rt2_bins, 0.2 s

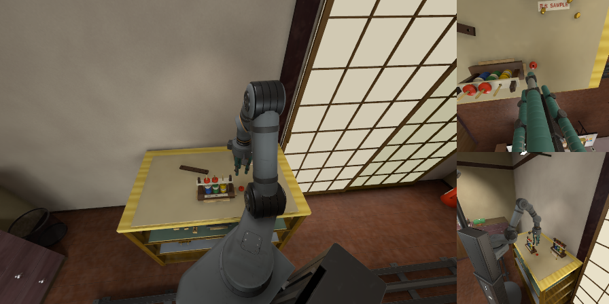R 377 -293 192, 0 1 -100, 3 -100 -1, 41. Base. Camera 1 115 866, 54 -46 -70, -65 -76 0

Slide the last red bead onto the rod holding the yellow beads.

0 124 121 97 128 129 129 173 128 128 128
